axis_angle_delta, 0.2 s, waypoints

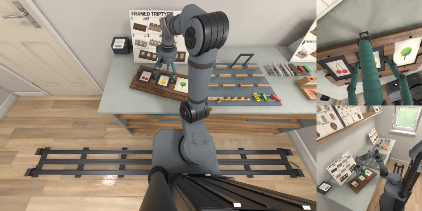R 514 138 24, -1 0 -100, 25 -97 0, 113. Base. Camera 4 171 564, 47 1 -89, 3 -100 0

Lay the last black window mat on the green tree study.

position: 0.0 0.0 1.0; rotation: -0.96 0.27 -0.04 0.9; gripper: 11.4
base: 0.0 0.0 0.0
